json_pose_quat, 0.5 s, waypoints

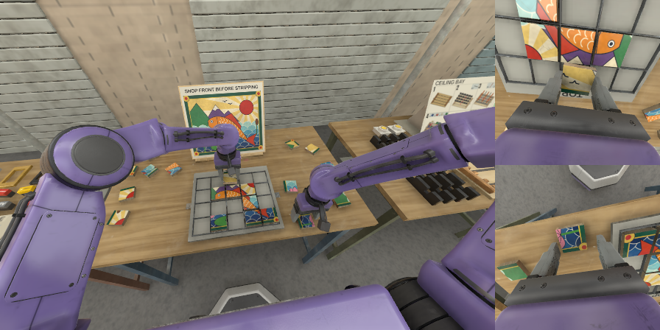R 348 -251 47, 0 1 -100, 2 100 1, 70. L 555 -4 60, 0 0 -100, 9 100 0, 55. Base. Camera 128 -15 605, 66 -10 -75, -15 -99 0
{"right": {"position": [0.348, -0.251, 0.047], "rotation": [0.000, -0.011, -1.000, -0.007], "gripper": 0.070}, "left": {"position": [0.555, -0.004, 0.060], "rotation": [0.002, -0.043, -0.999, -0.001], "gripper": 0.055}, "base": [0.000, 0.000, 0.000]}

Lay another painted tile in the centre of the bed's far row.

{"right": {"position": [0.347, -0.262, 0.034], "rotation": [0.000, -0.012, -1.000, 0.000]}, "left": {"position": [0.563, -0.011, 0.050], "rotation": [-0.002, -0.004, -1.000, 0.003], "gripper": 0.046}}
